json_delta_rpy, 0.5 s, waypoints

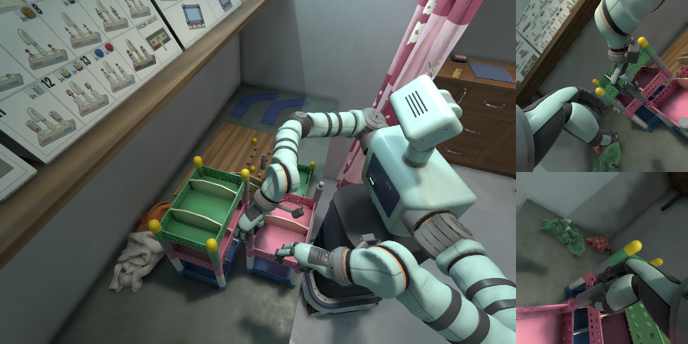R 569 136 298, 0 0 -100, 91 42 0, 17, tips 12 24 104, 21 53 105, 5 55 105. L 487 259 388, 27 -11 -96, -85 45 -29, 38, tips 12 -14 104, 20 -65 105, 6 -65 105. Base. Camera 604 448 935, -10 -64 -76, -99 12 3

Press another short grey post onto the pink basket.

{"right": {"position": {"x": -0.2, "y": -3.2, "z": 0.4}, "rotation": {"roll": 0.1, "pitch": 0.0, "yaw": 0.0}, "grip": 0.02, "thumb": {"thumb_x": 1.8, "thumb_y": 13.1, "thumb_z": -3.9}, "index": {"index_x": -1.6, "index_y": -7.0, "index_z": -2.2}, "middle": {"middle_x": -0.1, "middle_y": -5.9, "middle_z": -2.1}}, "left": {"position": {"x": 0.0, "y": -0.6, "z": 0.1}, "rotation": {"roll": 0.1, "pitch": -0.1, "yaw": 0.0}, "thumb": {"thumb_x": 0.1, "thumb_y": -0.1, "thumb_z": 0.0}, "index": {"index_x": -0.3, "index_y": -0.4, "index_z": 0.0}, "middle": {"middle_x": 0.0, "middle_y": -0.1, "middle_z": -0.1}}, "base": {"forward": 0.1, "left": 0.0, "turn_left": 0.0}}
